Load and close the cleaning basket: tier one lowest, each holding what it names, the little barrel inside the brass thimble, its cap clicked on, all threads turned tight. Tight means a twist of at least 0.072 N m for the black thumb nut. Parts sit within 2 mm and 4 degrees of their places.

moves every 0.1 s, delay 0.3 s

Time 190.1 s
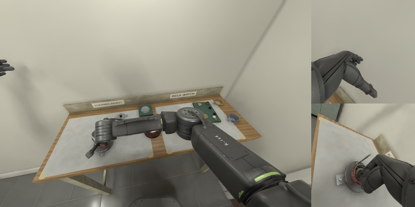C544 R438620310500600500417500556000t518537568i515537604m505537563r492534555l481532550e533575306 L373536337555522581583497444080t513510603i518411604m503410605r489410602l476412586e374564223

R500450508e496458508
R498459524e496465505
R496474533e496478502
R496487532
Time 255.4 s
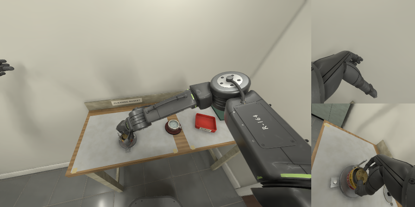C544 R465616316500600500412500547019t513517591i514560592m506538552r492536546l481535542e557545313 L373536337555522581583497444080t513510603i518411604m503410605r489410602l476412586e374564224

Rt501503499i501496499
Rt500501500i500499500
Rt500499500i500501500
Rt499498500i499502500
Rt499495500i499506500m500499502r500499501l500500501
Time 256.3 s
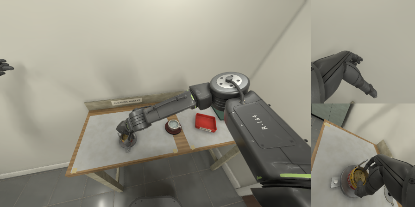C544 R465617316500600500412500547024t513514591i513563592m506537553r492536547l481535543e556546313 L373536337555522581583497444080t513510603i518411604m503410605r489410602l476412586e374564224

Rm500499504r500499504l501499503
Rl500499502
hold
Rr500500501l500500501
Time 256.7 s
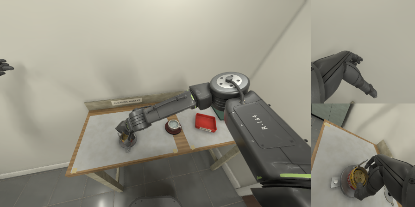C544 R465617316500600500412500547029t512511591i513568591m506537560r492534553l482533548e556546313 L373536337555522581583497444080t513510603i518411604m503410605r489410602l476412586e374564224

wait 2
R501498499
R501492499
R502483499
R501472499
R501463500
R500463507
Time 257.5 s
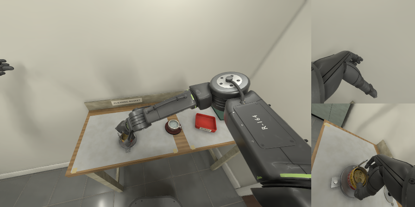C544 R465616316500600500412500547029t513511590i513568591m506536562r492534555l482533550e557545313 L373536337555522581583497444080t513510603i518411604m503410605r489410602l476412586e374564224

R500470520
R499482529e499488498
R499491530
R499497521
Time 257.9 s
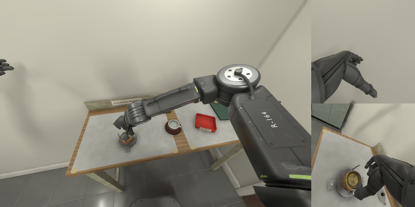C544 R465606317500600501412500547029t513511590i513568591m506536562r492534555l482533550e558539312 L373535337555522581583497444080t513510603i518411604m503410605r489410602l476412586e374564224

R500499511
hold
hold
hold
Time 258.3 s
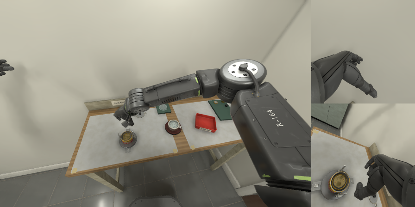C544 R465602326500600500412500547029t513511590i513568591m506536562r492534555l482533550e558536311 L373536337555522581583497444080t513510603i518411604m503410605r489410602l476412586e374564223

hold
Rt501499501i500501501m500500501
Rt501496506i500505507m499501510r500499504l500500501
Rt502490512i502513513m498510528r499501521l501498512
Rt499483512i503515512m498533540r497522542l499508532
Rt500483507i504512506m499550533r496551542l494535540
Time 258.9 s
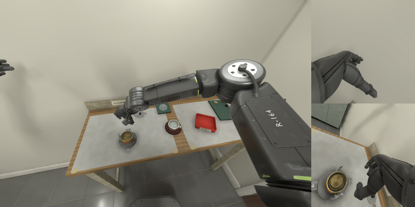C544 R464602327500600500412500547029t513511591i513569592m506536562r492534555l482533550e558536311 L373536337555522581583497444080t513510603i518411604m503410605r489410602l476412586e374564223

Rt501489502i504505501m500538517r498552526l493553526
Rt500495500i502503499m500523502r500533507
Rt499498499m500511499r501514499l498526494
Rr501507499l500510495
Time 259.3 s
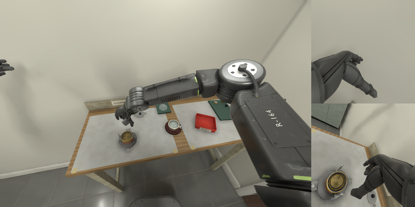C544 R464602327500600500412500547067t513495604i515586605m503563603r489551596l482539581e558536311 L373536337555522581583497444080t513510603i518411604m503410605r489410602l476412586e374564224

Rt499499500m500504500
hold
hold
Rl500502499
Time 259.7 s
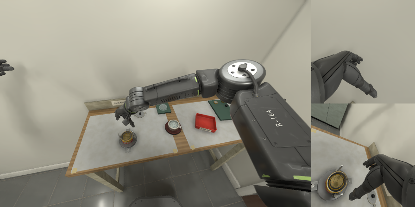C544 R464602327500600500412500547081t513490603i517586605m503589605r489587603l476585588e558536311 L373536337555522581583497444080t513510603i518411604m503410605r489410602l476412586e374564224

hold
R501497499
R501492499
R501485499
R501478498
R501475499
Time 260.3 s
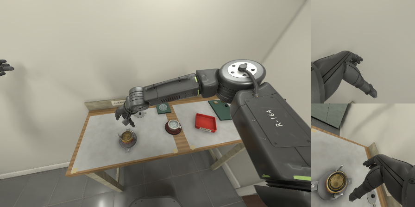C544 R464601327500600500412500547081t513489603i517586605m503590605r490590602l476588586e558536311 L373536337555522581583497444080t513510603i518411604m503410605r489410602l476412586e374564223

R502478499
R501484499
R501491499
R501496499
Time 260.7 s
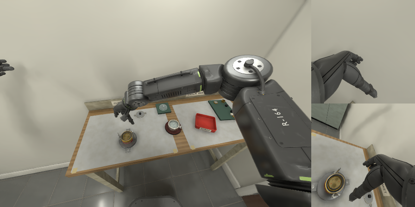C544 R464595327500600500412500547081t513490603i517586605m503590605r490590602l476588586e558533311 L373536337555522581583497444080t513510603i518411604m503410605r489410602l476412586e374564224

hold
hold
R502499500
R504497507500501500500
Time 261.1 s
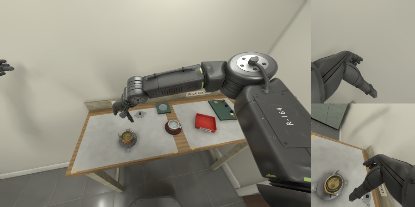C544 R464592327500600500412500547081t513490603i517586605m503590605r490590602l476588586e559532310 L373536337555522581583497444080t513510603i518411604m503410605r489410602l476412586e374564224

R510494522500505501500
R519489543500509501500
R534484566499515501500
R554480586498519501500
R578480599496523502500
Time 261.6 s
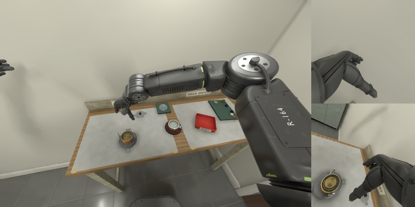C544 R466591331500600500413500549081t513490603i517586605m503590605r490590602l476588586e560532310 L373536337555522581583497444080t513510603i518411604m503410605r489410602l476412586e374564224

R605483605494525503500
R632488601492527504500
R657496590491528506500
R680502571491528508500e547524487
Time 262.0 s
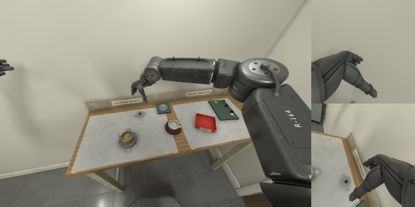C544 R484585359498600497426500567081t513490603i517586605m503590605r490590602l476588586e568535310 L373536337555522581583497444080t513510603i518411604m503410605r489410602l476412586e374564223

R715504558498528505500m498504499r498505498l496505498e551518481
R484505501500498499500t500503501i500501500m494506498r494505498l495506498
R415507487500489497500m492509496r493505497l494506497
Rm492511496r494508497l494506497
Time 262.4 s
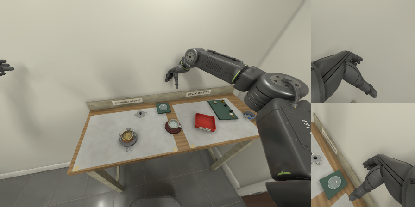C543 R534582388489599490447503585080t513490603i518585606m509580608r495582604l481581589e584544311 L373535338555521581583497444080t513510603i518411604m503410605r489410602l476412586e375564228

Rm496514495r497510496l496508496
Rm498515495r498513496l498510495
R494499504498498499500t500503500i499497500m501507498r501505497l501504498
R507501505t500506501i499499500m502502499r502502499l502502499e498496501
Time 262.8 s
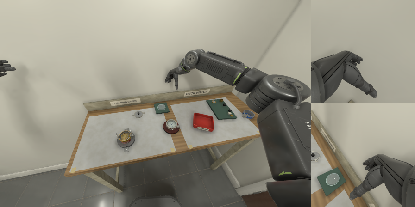C544 R523584383490599492444501583077t513492604i518586605m502578607r488579604l475580589e583544308 L372535338555523581583497445080t513510603i518411604m503410605r489410602l476412586e372564225

R520504504498499499500t500513502i499495501m502499500
R538508500498501498500t500501500i500499500m501503500l501501500
R555512496498504498500l499500500
R567514492499505498500t500494499m500504499r498503499
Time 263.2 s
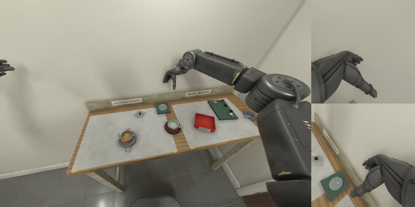C544 R522584382490599491443502582073t513496605i517584606m504580606r491581603l477582589e584544308 L373535338555522581583497444080t513510603i518411604m503410605r489410602l476412586e373564225

R571512487500506498500m500501499r499501499l499500500e540506476
R570511486501506498500e538504474
R569512487500507498500r500499500l500501500e534505474
R569514489500507498500m500500501e531505473
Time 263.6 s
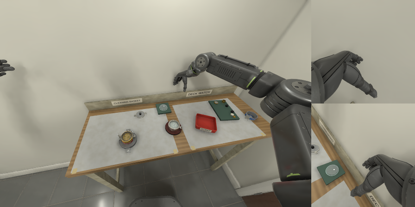C544 R541588380492599491447504585074t513496605i517582606m504584605r489584602l477582589e594545301 L373536337555523581583497444080t513510603i518411604m503410605r489410602l476412586e374564223

R570515490500508497500
R571514489501508497500
R571513489501508497500
R570513489501508497500
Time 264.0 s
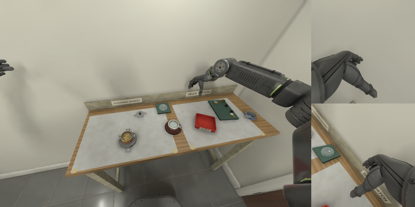C544 R564592376494599492454504589075t513495605i517583606m504584605r489584602l476583588e607546293 L373536337555522581583497444080t513510603i518411604m503410605r489410602l476412586e374564224

R570513489501508497500
R570514489501508497500
R570514489501508498500e514506482
R570513489502508498500e511504485
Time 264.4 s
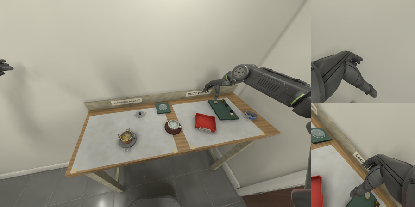C544 R587596373496600494463504593075t513495605i517583606m504584606r489583602l477583588e615549284 L373535337555522581583497444080t513510603i518411604m503410605r489410602l476412586e374564224

R570513489502508498500e508504488
R570513489502508497500e505506492
R570514489501508497500e502506497
R570514489501507497500
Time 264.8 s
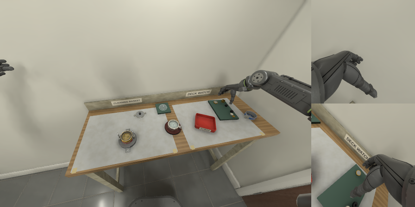C544 R610601370498600495471504596075t513495605i517583606m504584606r489583602l477583588e620552277 L373536337555522581583497444080t513510603i518411604m503410605r489410602l476412586e374564224

R568513490501506498500
R565512490501505498500
R556511492501505498500
R542508493
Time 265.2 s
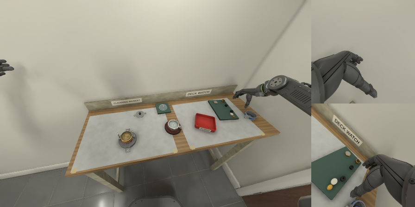C544 R634606367500600497480503598075t513495605i517583606m504584606r489583602l477583588e621553275 L373536337555522581583497444080t513510603i518411604m503410605r489410602l476412586e374564224

R527505495
hold
R504501499
hold
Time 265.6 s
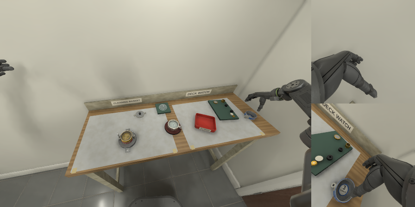C544 R652609364501600498485502599075t513495605i517583606m504584606r489583602l477583588e616557282 L373535337555522581583497445080t513510603i518411604m503410605r489410602l476412586e373564224

hold
hold
hold
hold
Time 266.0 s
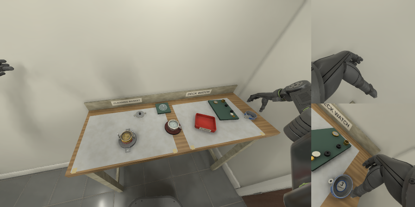C544 R654610364501600498485502599075t513495605i517583606m504584606r489583602l477583588e611558288 L373536337555522581583497444080t513510603i518411604m503410605r489410602l476412586e374564224

hold
R499493498
R500485498
R500473498
R500465498
R499461498
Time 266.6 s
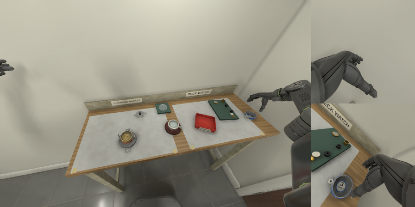C544 R654609364502600498485503599075t513495605i517583606m504584606r489583602l477583588e611558288 L373536337555522581583497444080t513510603i518411604m503410605r489410602l476412586e374564223

R499462498
R499470499
R500479499
R500489499
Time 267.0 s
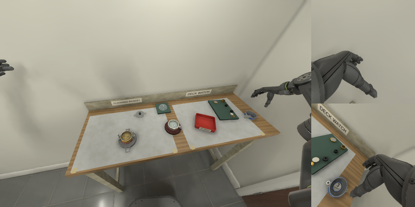C544 R654598364502600498485503599075t513495605i517583606m504584606r489583602l477583588e614553285 L373536337555522581583497444080t513510603i518411604m503410605r489410602l476412586e374564224

hold
hold
hold
hold
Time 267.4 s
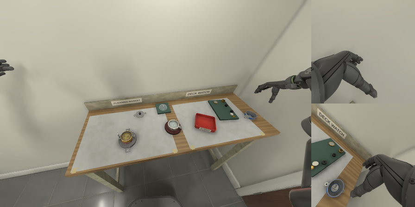C544 R654592364502600498485502599075t513495605i517583606m504584606r489583602l477583588e614550285 L373536337555522581583497444080t513510603i518411604m503410605r489410602l476412586e374564224

hold
R498507496
R497516493501501501500
R495526489
R495531487e519509472
R494535486501501501500e515510473
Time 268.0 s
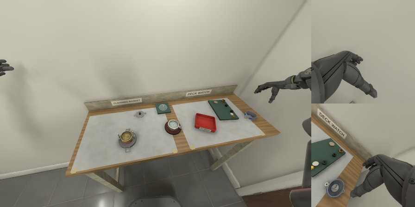C544 R654593364502600498485503599075t513495605i517583606m504584606r489583602l477583588e614550284 L373536337555522581583497444080t513510603i518411604m503410605r489410602l476412586e374564223

R494536486501502501500
R494536486
R495534487501501501500
R496530490501501501500
